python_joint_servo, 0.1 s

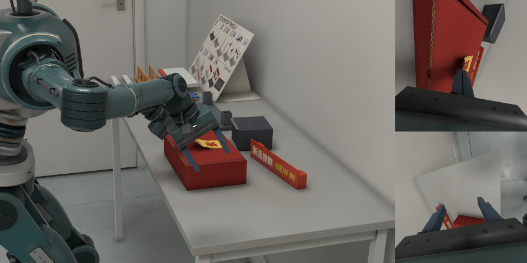R joints 114 81 -122 129 -115 64 -36, 429 -329 962, 48 0 -88, -88 0 -48, 75. L joints 32 9 -62 111 -12 -94 151, 470 -2 889, 76 0 -64, 64 1 76, 0. Torso joints 395. Base. Camera -7 -1733 1594, 26 90 -36, 96 -27 1
right.servo_j([1.997, 1.417, -2.122, 2.254, -2.005, 1.110, -0.628])
right.gripper.move(0.075)
left.servo_j([0.552, 0.163, -1.079, 1.936, -0.205, -1.642, 2.637])
left.gripper.move(0.000)
torso.move(0.395)
base.move(0.000, 0.000, 0.000)

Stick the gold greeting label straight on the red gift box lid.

right.servo_j([1.996, 1.417, -2.123, 2.255, -2.008, 1.109, -0.626])
left.servo_j([0.515, 0.164, -1.081, 1.929, -0.239, -1.616, 2.639])
